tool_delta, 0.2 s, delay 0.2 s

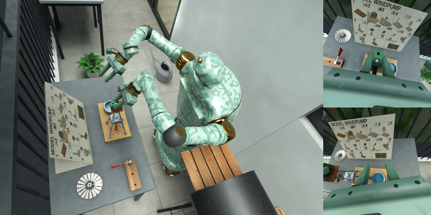R -147 826 684, -60 70 -40, -55 0 83, 43. L -69 828 518, -61 76 -21, -32 0 95, 26. Base. Camera 1144, 17 83 53, 98 -20 0

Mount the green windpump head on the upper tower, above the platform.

R500500500500500500500 L496500504500500500475 B500500500
